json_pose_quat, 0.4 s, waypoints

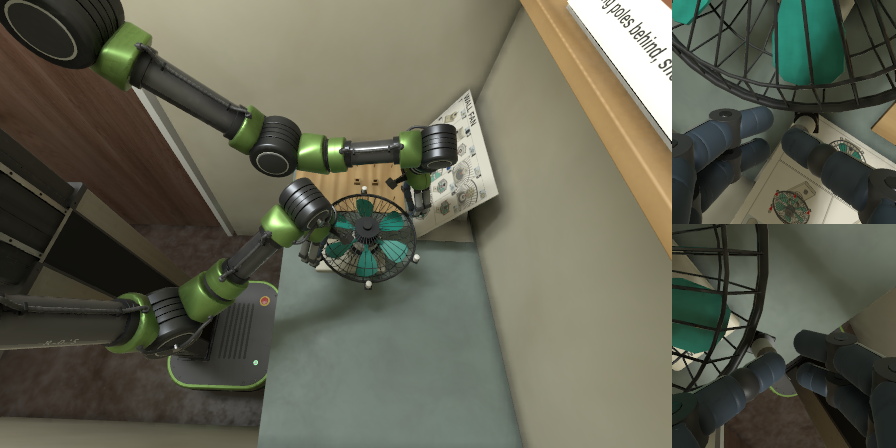R 441 46 190, -11 -24 -96, -44 -86 27, 6, tips 0 -8 142, 12 15 146, -12 15 146. L 699 195 190, 11 -25 -96, -36 89 -28, 5, tips 0 7 142, 12 -15 146, -12 -15 147. Base. Camera 498 -269 877, -1 51 -86, 100 3 0
{"right": {"position": [0.441, 0.046, 0.190], "rotation": [0.131, 0.963, -0.233, -0.027], "gripper": 0.006, "thumb": [0.000, -0.008, 0.142], "index": [0.012, 0.015, 0.146], "middle": [-0.012, 0.015, 0.146]}, "left": {"position": [0.699, 0.195, 0.190], "rotation": [0.032, -0.192, 0.971, -0.137], "gripper": 0.005, "thumb": [0.000, 0.007, 0.142], "index": [0.012, -0.015, 0.146], "middle": [-0.012, -0.015, 0.147]}, "base": [0.000, 0.000, 0.000]}

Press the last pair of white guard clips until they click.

{"right": {"position": [0.440, 0.044, 0.174], "rotation": [0.136, 0.962, -0.232, -0.032], "gripper": 0.021, "thumb": [0.000, -0.024, 0.148], "index": [0.012, 0.015, 0.147], "middle": [-0.012, 0.015, 0.147]}, "left": {"position": [0.696, 0.195, 0.171], "rotation": [0.027, -0.192, 0.971, -0.138], "gripper": 0.022, "thumb": [0.000, 0.024, 0.148], "middle": [-0.012, -0.016, 0.147]}, "base": [0.000, 0.000, -0.001]}
